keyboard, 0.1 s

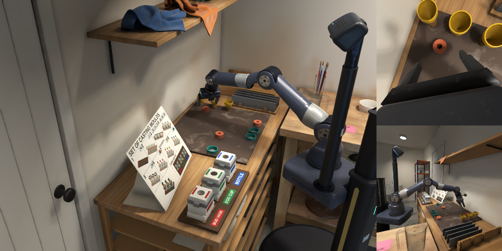R 103 955 1921, -11 89 44, 97 0 25, 98. Base. Camera 1050, 0 50 87, 100 1 0

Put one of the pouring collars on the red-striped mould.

> a1 f5 w12 q1
